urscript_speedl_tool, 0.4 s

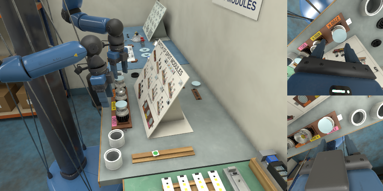R -163 464 677, 12 99 -1, -10 0 -100, 61. L -135 468 906, 0 100 0, 61 0 79, 61. Base. Camera 605, -2 56 83, 100 4 0

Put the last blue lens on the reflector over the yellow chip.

speedl(in_tool([0.000, 0.000, 0.000, 0.00, 0.00, 0.00]), a=5) # right
rq_move(89) # right
speedl(in_tool([-0.009, 0.011, -0.037, -0.01, -0.02, -0.04]), a=5) # left
rq_move(81) # left
set_base([0.000, 0.000, 0.000])
